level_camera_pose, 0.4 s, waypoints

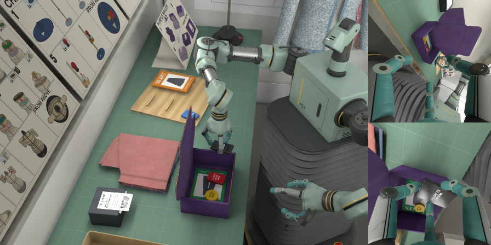R 106 1159 1166, 0 100 1, 91 0 -41, 50, tips 0 -30 146, 29 17 146, -29 18 146. L 287 1045 820, -65 53 55, -70 -70 -15, 80, tips 0 48 147, 41 -24 147, -41 -24 147. Base. Camera 1286, -2 67 75, 100 2 0
R527790541500600501591500459050t500500500i500500500m500500500 L572761455435553555430430485080t500500500i500500500m500500500 B500500500

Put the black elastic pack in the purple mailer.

R519790514500600500591500459034t500503499i487497497m513498496 L572761455436554555429431485080
